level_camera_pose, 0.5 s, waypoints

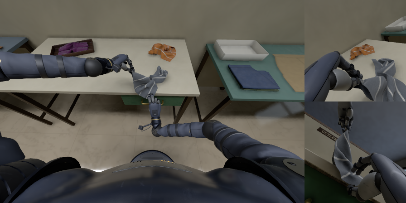R -11 578 398, -13 21 97, -3 -98 20, 33, tips 15 25 124, 24 72 125, 6 73 125, -10 40 66, -21 39 59. L -117 390 469, 40 87 28, -29 41 -87, 0, tips 14 -41 125, 24 -47 125, 7 -49 126, -10 -43 56, -22 -42 51. Base. Head 0 57. Camera 1403, 0 84 54, 100 0 0
R497645350487521597497402520033t500500500i500500500m500500500r500500500l500500500 L471598367540587528471541413000t500500500i500500500m500500500r500500500l500500500 B500500500 E500500

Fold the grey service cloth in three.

R497644350487521597497402520020t500505500i500493500m500492500r500500501l500500501 Lt504468485i495512494m497516491l501501500
